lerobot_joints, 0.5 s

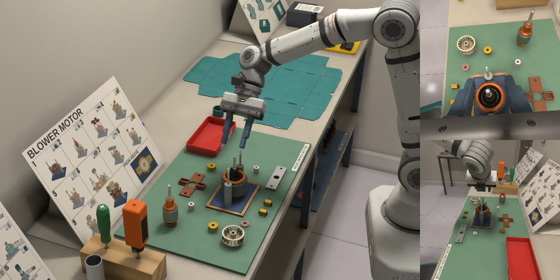R joints 14 14 108 47 66 -112, 553 34 190, 18 65 -74, 97 -25 1, 40. Torso joints 344. Camera 421 1345 1067, 12 -82 -55, -99 -14 0
{"j1.pos": 13.6, "j2.pos": 13.6, "j3.pos": 107.6, "j4.pos": 47.1, "j5.pos": 66.4, "j6.pos": -111.8, "grip.pos": 36, "t1.pos": 343.7}

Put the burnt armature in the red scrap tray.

{"j1.pos": 14.5, "j2.pos": 15.1, "j3.pos": 110.9, "j4.pos": 50.9, "j5.pos": 65.2, "j6.pos": -117.2, "grip.pos": 36, "t1.pos": 343.8}
